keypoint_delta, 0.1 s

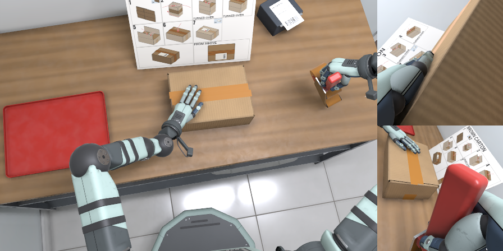R 414 969 383, -11 97 -22, -80 4 59, 14, tips 14 22 104, 17 47 105, 2 50 105, -10 44 102. L 8 1165 360, 18 90 40, -39 44 -81, 25, tips 45 -87 62, 23 -120 82, 4 -129 86, -15 -121 82. Base. Camera 1222, 1 97 26, 100 -1 0

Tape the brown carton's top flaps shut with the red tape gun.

R522496510449491495476488485t500526490i499484493m502489494r500498499 L501509501500496503489512479t499500501i499507507m500506507r501503504 B500500500
